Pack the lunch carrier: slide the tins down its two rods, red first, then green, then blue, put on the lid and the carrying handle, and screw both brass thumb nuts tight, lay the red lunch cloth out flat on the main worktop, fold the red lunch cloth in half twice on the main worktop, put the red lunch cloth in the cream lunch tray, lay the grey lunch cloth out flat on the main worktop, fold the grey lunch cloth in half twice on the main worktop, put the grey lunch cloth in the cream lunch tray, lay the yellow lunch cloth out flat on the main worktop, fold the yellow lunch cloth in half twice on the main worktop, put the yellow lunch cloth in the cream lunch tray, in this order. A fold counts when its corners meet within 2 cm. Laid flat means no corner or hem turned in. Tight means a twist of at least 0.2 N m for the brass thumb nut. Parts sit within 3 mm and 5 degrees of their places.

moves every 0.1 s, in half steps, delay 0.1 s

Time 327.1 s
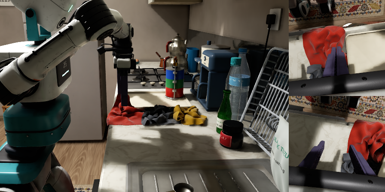C518 R481589493500600500494500600070e470510420 L472593541500600500494500600002e435522606

L502488494
hold
hold
hold
hold
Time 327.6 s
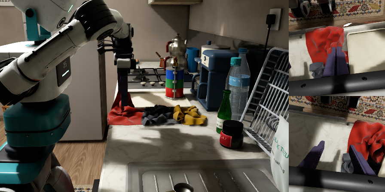C518 R481589493500600500494500600070e470510420 L473590540500600500494500600002e435520605

hold
hold
R501500496503502500500 L501494498500498497500
R502498491506508502504 L502488494500494497500
R503494484512514504500 L503478490498486493500
R504492480515518507507 L504470485499482489500
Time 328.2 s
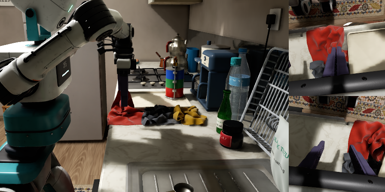C518 R481588492499600503498497600070e470510417 L473588539502600499490501600002e435520605

R502492476518520507500e489504440 L504466483497480487500
R503492474518522507510 L505464481497478487500
R503490474518522507500 L505462484497478487500
R503490474519522508503 L505462484499478489500e489470486
R506490474519522508500 L507462482497478487500
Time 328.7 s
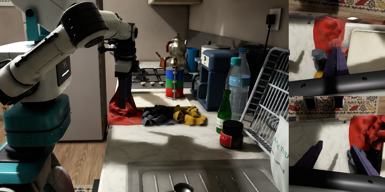C518 R482586485495598521519480596083e467512400 L475578535514599499471505596002e432514603

R506490474518522507500 L505462481499478486500
R506490474518522507500 L504464483499478486500
R505490475519522508505 L504464485497478487500
R504490473519522508500 L506466487493478489500
R506490474516522508503 L509474489489478491500
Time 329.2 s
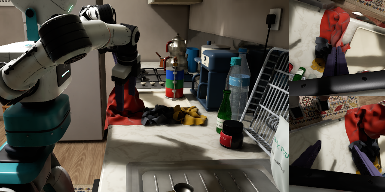C518 R483583478495592540540466585088e461519383 L476568530526596501453512587002e430507599

R505492478518522509500 L509478489489480491500
R502494481517520511500 L508478491489480491500
R501498486516518515500 L508476491489478491500
R499502492516516518500 L509476492489478491500
R499504494516514521500 L509478492489478491500
